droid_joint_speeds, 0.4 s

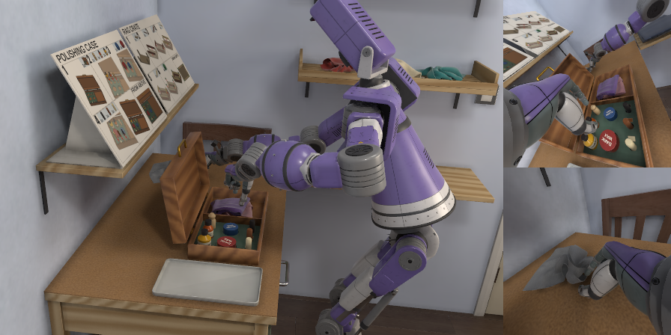R joints 63 2 -28 46 -20 -39 109, 730 -110 21, 56 41 -72, 59 -81 0, 13, tips 15 27 124, 15 67 125, 6 43 74, -10 40 66. L joints 111 107 -104 128 111 -35 -41, 352 309 192, 15 -14 -98, -69 69 -21, 24, tips 15 -19 124, 15 -75 125, 6 -43 74, -10 -40 66. Torso joints 464. Base. Camera -147 1474 826, 34 -85 -39, -92 -39 5

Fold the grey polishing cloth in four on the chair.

[0.15, -0.12, 0.01, -0.38, -0.21, 0.16, 0.24, 0.85, 0.000, -0.003, 0.002, 0.000, 0.004, 0.001, 0.000, 0.000, 0.000, 0.000, 0.000, 0.000, 0.00, 0.00, 0.00, 0.00, 0.00, 0.00, 0.00, 0.74, 0.000, 0.000, 0.000, 0.000, 0.000, 0.000, 0.000, 0.000, 0.000, 0.000, 0.000, 0.000, 0.000, 0.000, 0.000, 0.000]
